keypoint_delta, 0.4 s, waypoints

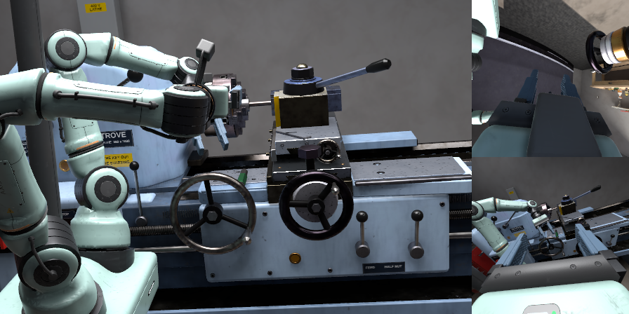R -67 201 1137, 12 7 99, 99 9 -12, 94. L -88 374 1427, 25 67 -70, 95 -3 32, 49. Camera 1510, -2 27 96, 100 9 0

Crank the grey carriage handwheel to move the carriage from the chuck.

L545576468470552552463562588
